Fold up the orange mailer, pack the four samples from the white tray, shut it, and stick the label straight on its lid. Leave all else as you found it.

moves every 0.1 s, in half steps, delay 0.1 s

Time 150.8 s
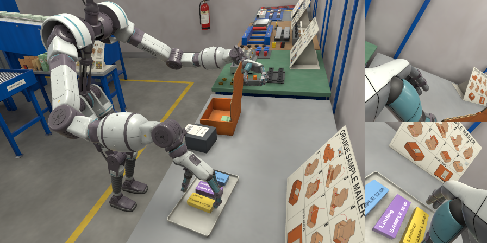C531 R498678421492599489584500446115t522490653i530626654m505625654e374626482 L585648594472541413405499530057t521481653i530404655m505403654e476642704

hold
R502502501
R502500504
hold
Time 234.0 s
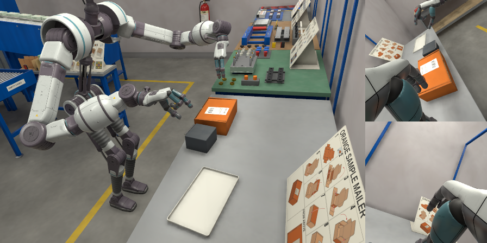C531 R488638506571567480557428460048t521511653i521605655m509554593e326649499 L544641619507600497517502599074t521489653i530395654m506395655e483617731

hold
hold
hold
hold
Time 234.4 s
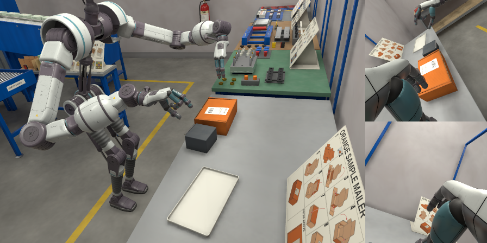C531 R488638506571567480557428460048t521511653i521605655m509554593e326649499 L544641619507600497517502599074t521489653i530395654m506395655e483617731

done
